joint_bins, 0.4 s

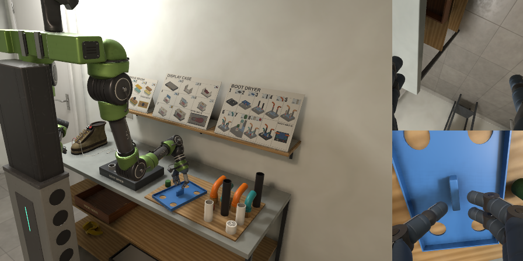R joints -5 8 87 -37 -105 -78, 501 -242 878, 1 5 -100, 23 97 5, 24, tips 0 -21 146, 12 20 147, -12 20 147. L joints 48 -20 122 -28 -111 -35, 230 477 927, 21 38 -90, -94 -18 -29, 126, tips 0 75 145, 12 -74 147, -12 -74 147. Torso joints 737. Base. Camera -609 -1021 1700, 80 50 -35, 54 -84 4

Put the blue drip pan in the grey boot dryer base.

128 129 113 128 139 136 48 128 128 128 128 128 128 128 128 128 128 128 128 128 128 128 255 128 128 128 128 128 128 128 128 128 128 128 128 128
